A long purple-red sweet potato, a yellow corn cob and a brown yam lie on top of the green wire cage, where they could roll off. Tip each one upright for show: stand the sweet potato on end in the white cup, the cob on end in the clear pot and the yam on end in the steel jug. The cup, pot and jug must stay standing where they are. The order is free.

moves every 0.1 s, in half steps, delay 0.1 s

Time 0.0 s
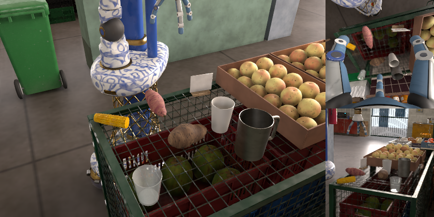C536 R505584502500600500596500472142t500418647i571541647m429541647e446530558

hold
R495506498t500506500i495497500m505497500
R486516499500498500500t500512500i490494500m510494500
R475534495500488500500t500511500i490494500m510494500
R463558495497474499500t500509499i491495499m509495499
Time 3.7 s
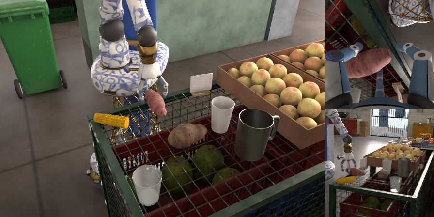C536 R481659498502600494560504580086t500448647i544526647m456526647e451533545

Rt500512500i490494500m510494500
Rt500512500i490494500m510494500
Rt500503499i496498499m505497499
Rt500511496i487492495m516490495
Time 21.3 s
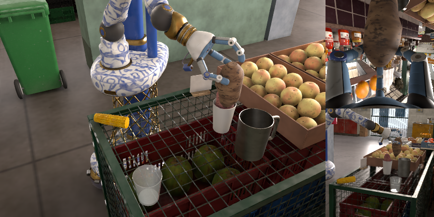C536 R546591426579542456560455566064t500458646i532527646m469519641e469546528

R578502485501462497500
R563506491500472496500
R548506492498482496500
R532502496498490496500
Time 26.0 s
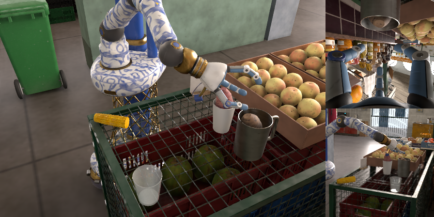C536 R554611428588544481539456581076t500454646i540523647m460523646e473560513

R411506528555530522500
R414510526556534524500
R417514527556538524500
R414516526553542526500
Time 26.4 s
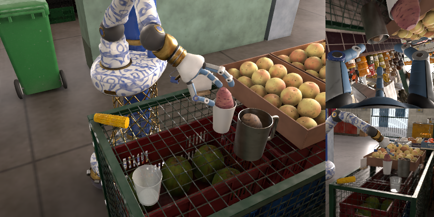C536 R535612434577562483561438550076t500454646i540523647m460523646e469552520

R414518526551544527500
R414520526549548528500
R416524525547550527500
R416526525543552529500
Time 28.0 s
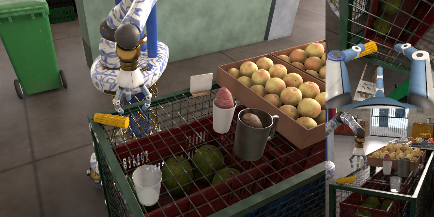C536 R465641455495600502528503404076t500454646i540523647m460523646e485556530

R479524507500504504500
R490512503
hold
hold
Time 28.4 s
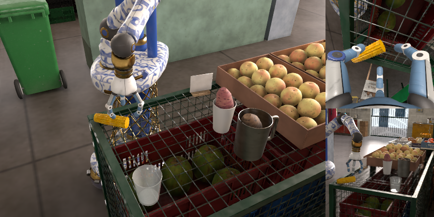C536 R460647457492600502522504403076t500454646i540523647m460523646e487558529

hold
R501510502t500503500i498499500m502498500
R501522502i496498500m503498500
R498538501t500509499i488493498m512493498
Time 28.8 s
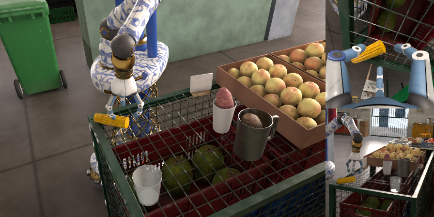C536 R460649457492600502522504403073t500455646i539523647m461522646e487558529

R498548501t500501500i498499500m502499500
R500548500t500509499i490494498m511494498
R500540500t500498501i504502501m496502501
R498528501
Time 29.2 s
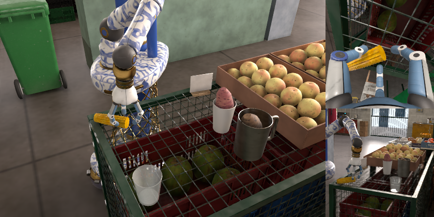C536 R460658457492600503522504403056t500463646i531518646m470518645e489562526

R500516500
hold
R500502500
hold
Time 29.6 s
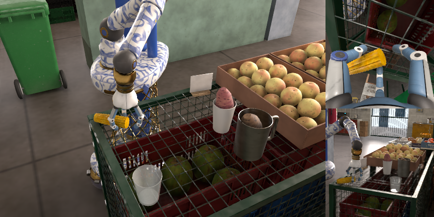C536 R460661457492600502522504403067t500458647i536521647m464521647e489564524

hold
Rt500503500i497498500m503499500
Rt500509500i492496500m507496500
Rt500512500i489494500m510494500
Rt500513500i489494500m510494500
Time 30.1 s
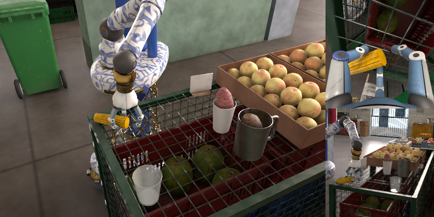C536 R459661457492600502522504403056t500464647i531518647m468519647e489564524

Rt500513500i489494500m510494500
Rt500499500i489494500m499500500
Rt500506497i494496497m509493496
Rt500513494i489493493m518487491
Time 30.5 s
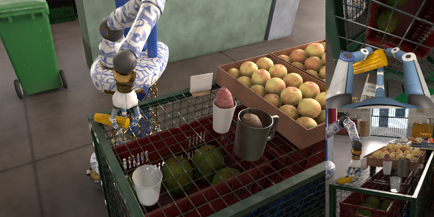C536 R459661457492600502522504403040t500470648i519511647m472518648e489564525

Rt500519492i485491489m523485488
Ri488493493m520484490
Rt500514495i493497497m515485493
Rt500511496i499501500m510486495
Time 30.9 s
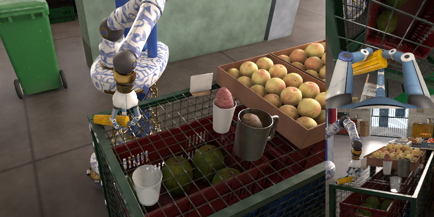C536 R459661457492600502522504403030t500473646i513507642m477517645e489564524

hold
R500496500
R500490500m510485494
R500478500
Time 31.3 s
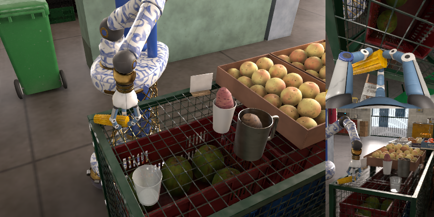C536 R459661457492600502522504403032t500473646i513508642m476517646e489564524

R502460495501500497500
R505442488500500496500
R505424475495506487500t500513495i496498499m513483493
R510414463491510475500t500515494i494497498m515482492
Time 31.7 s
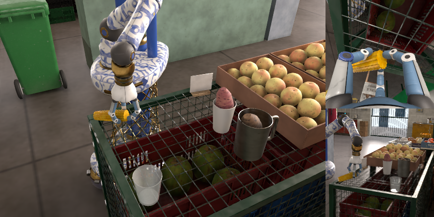C536 R460652455495600502522503403031t500473646i513508642m476517646e487561526

R510416451487514464500t500517493i493496497m517481490
R511424444483516457500m517481490
R515432440481518453500
R518436436479520452500m517481490
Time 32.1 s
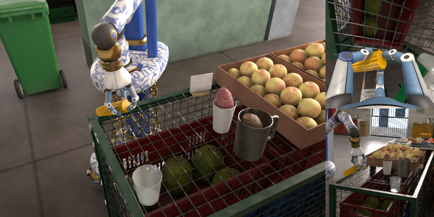C536 R463635444521597491511489401030t500473646i512508642m476516646e477553525

R519442430475520454500
R520448428473520455500
R521454425473520455500
R522458422472518456500i496497498m517480490
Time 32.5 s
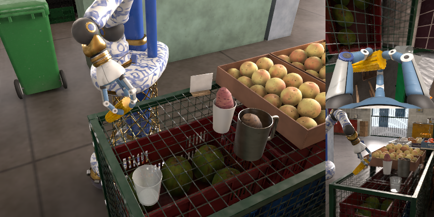C536 R468623430548583471491472404030t500473646i511507642m475515646e467550521

R522464422471518459500
R524470423469520460500
R526474422467520461500
R525476420467520461500
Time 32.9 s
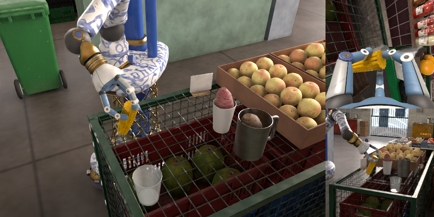C536 R474615413564558450469460414030t500473646i511507642m475515646e461551517

R525482420467520464500
R525488420468520465500
R525494420470518471500i497498499m518480489
R524498419473516476500e508558452
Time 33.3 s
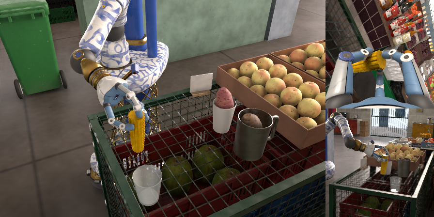C536 R480610396567528431448453429030t500473646i511507642m475515646e460556510

R522502427480510484500e508558457
R520504441487506489500e505552463
R515504460494504494500
R507504476
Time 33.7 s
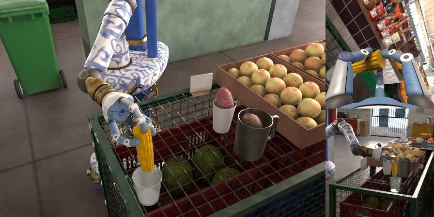C536 R484609382565512425439451438030t500473646i511507642m475515646e461567501

R503504489i498498499m517480489
R501502497
hold
hold
hold
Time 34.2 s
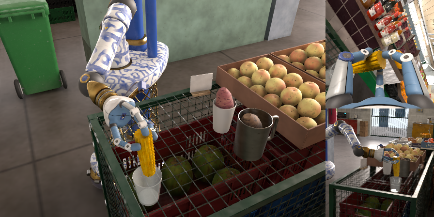C536 R485610379565512425438451439030t500473646i512507642m475515646e461570499

Ri499498499
R500500500
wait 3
R496504502
R496512500501500502500t500518492i500499500
R498524496505500504500
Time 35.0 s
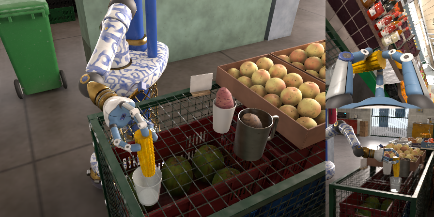C536 R484611379565512425438451439030t500473646i512507642m475515646e460570499

R503532494507500508500
R505540493507500510500
R506544494507500508500
R503552496
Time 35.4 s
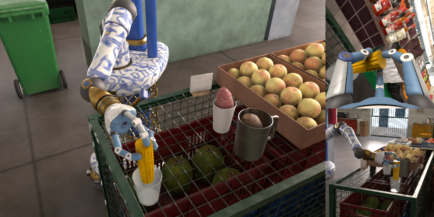C536 R485618378564519425441450437031t500473646i512507643m475515646e461573498

R500556500
R498556501e507532487
R498552501
R500542500
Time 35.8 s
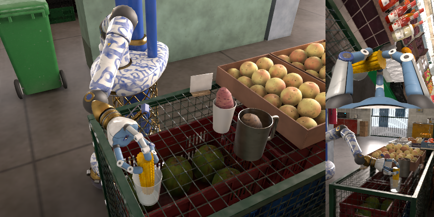C536 R485630378564520426441450436031t500473646i512507643m475515646e461579495

R500528500
R498516501
R500508500
hold
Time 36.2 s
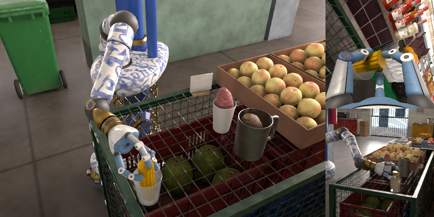C536 R485635377564520426441450436031t500473646i513507643m475515646e462583493

hold
R498502501
hold
R500500500i500499500
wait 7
Rt499517493m518481489
Rt500508497i499500500m509491496
Rt500499500i501500500m500499500
Rm499500500
Rt500499500i502501500m498500500
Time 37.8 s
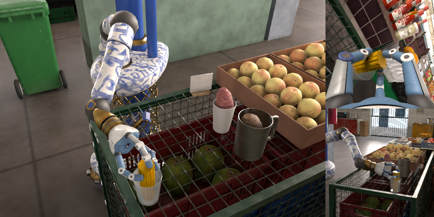C536 R485635378564520426441450436033t500472646i514507643m474516646e462583493

Rt500499500i502502500m498500500
Rt500497500i503502500m497501500
Rt500493500i511507502m495502500
Ri512507503
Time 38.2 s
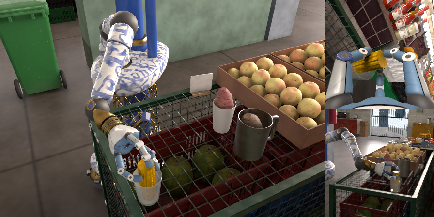C536 R485635377564520426441450436039t500469646i516509643m472517646e462583493

Rt500497500i511506502m498500500
Rt500501500i507504501m501499500
R500496500t500501500i504502501
R498494501
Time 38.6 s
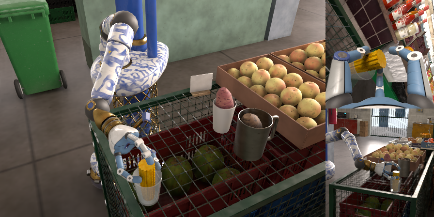C536 R485635377564520426441450436053t500465646i529516646m469518646e462583493

R496484505
R493470508
R491456512
R486448517
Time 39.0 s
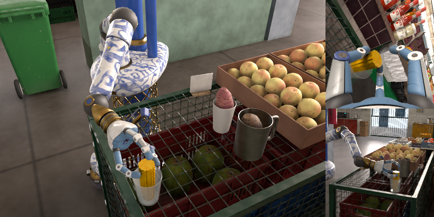C536 R484631379564520425441450436053t500465646i530517646m470518646e461580494

R480444522
R475442529
R472448533e497454529
R472460533
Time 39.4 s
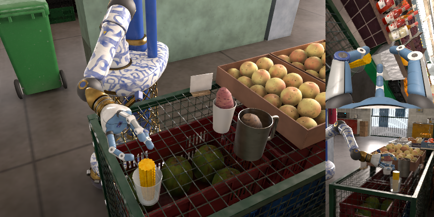C536 R480619384563520425441450437053t500465646i530517646m470518646e460571499

R479474528
R484484518
R491492509
hold
